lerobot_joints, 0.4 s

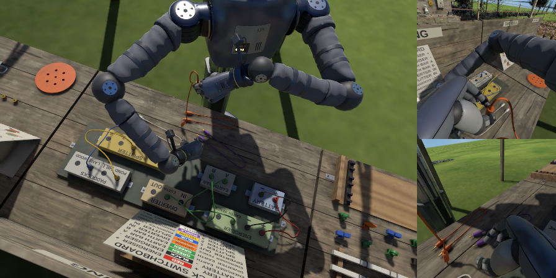R joints 78 55 -118 91 140 -69 -65, 323 -237 113, -67 -1 -74, 0 100 -1, 16, tips 15 25 125, 15 69 126, 6 44 74, -10 40 66, -22 39 59. L joints 82 7 -76 116 83 -51 64, 255 -207 400, -58 -34 -74, -50 87 0, 3, tips 15 -33 124, 16 -57 125, 7 -45 63, -10 -43 56, -22 -42 51. Torso joints 854. Base. Camera 765 -330 1081, -41 16 -90, 19 98 9
{"right_j1.pos": 77.8, "right_j2.pos": 54.8, "right_j3.pos": -118.3, "right_j4.pos": 90.7, "right_j5.pos": 139.6, "right_j6.pos": -69.1, "right_j7.pos": -65.4, "right_grip.pos": 17, "right_thumb_x.pos": 14.6, "right_thumb_y.pos": 25.1, "right_thumb_z.pos": 124.6, "right_index_x.pos": 14.9, "right_index_y.pos": 69.2, "right_index_z.pos": 125.5, "right_middle_x.pos": 6.5, "right_middle_y.pos": 44.0, "right_middle_z.pos": 73.9, "right_ring_x.pos": -10.1, "right_ring_y.pos": 39.7, "right_ring_z.pos": 65.6, "right_little_x.pos": -21.5, "right_little_y.pos": 38.7, "right_little_z.pos": 59.5, "left_j1.pos": 82.2, "left_j2.pos": 7.1, "left_j3.pos": -76.1, "left_j4.pos": 115.9, "left_j5.pos": 82.6, "left_j6.pos": -51.2, "left_j7.pos": 63.6, "left_grip.pos": 3, "left_thumb_x.pos": 15.2, "left_thumb_y.pos": -33.3, "left_thumb_z.pos": 124.0, "left_index_x.pos": 16.0, "left_index_y.pos": -56.9, "left_index_z.pos": 125.4, "left_middle_x.pos": 6.8, "left_middle_y.pos": -44.8, "left_middle_z.pos": 62.8, "left_ring_x.pos": -10.5, "left_ring_y.pos": -42.6, "left_ring_z.pos": 56.1, "left_little_x.pos": -21.9, "left_little_y.pos": -41.8, "left_little_z.pos": 51.3, "t1.pos": 853.7, "forward.pos": 0.0, "left.pos": 0.0, "turn_left.pos": 0.0}

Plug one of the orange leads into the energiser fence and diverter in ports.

{"right_j1.pos": 78.1, "right_j2.pos": 56.8, "right_j3.pos": -123.4, "right_j4.pos": 101.2, "right_j5.pos": 127.9, "right_j6.pos": -59.8, "right_j7.pos": -53.4, "right_grip.pos": 17, "right_thumb_x.pos": 14.1, "right_thumb_y.pos": 25.0, "right_thumb_z.pos": 124.6, "right_index_x.pos": 14.8, "right_index_y.pos": 68.9, "right_index_z.pos": 125.5, "right_middle_x.pos": 6.4, "right_middle_y.pos": 44.1, "right_middle_z.pos": 74.1, "right_ring_x.pos": -10.1, "right_ring_y.pos": 39.6, "right_ring_z.pos": 65.6, "right_little_x.pos": -21.3, "right_little_y.pos": 38.7, "right_little_z.pos": 59.5, "left_j1.pos": 82.2, "left_j2.pos": 7.2, "left_j3.pos": -76.1, "left_j4.pos": 115.9, "left_j5.pos": 82.7, "left_j6.pos": -51.2, "left_j7.pos": 63.5, "left_grip.pos": 0, "left_thumb_x.pos": 18.9, "left_thumb_y.pos": -55.5, "left_thumb_z.pos": 115.9, "left_index_x.pos": 19.9, "left_index_y.pos": -35.3, "left_index_z.pos": 116.3, "left_middle_x.pos": 6.8, "left_middle_y.pos": -44.8, "left_middle_z.pos": 62.6, "left_ring_x.pos": -10.7, "left_ring_y.pos": -42.9, "left_ring_z.pos": 55.8, "left_little_x.pos": -21.2, "left_little_y.pos": -40.9, "left_little_z.pos": 51.9, "t1.pos": 853.7, "forward.pos": 0.0, "left.pos": 0.0, "turn_left.pos": 0.0}
